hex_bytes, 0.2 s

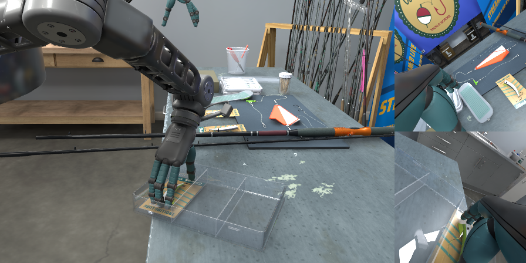R -34 389 642, 0 100 -1, -42 0 -91, 96, tips 15 -17 121, 21 106 124, 4 105 126, -12 105 122. L -64 97 1339, 0 100 0, -100 0 -4, 96, tips 15 12 123, 21 -106 124, 4 -106 125, -13 -107 122. Base. Camera 410, 1 37 93, 100 -1 0

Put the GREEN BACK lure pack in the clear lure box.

8027FA7798008008000007FF77A7AD8018D07798008D876F8008807B1800800800800800800000800800800800800800800800800800800800800800800
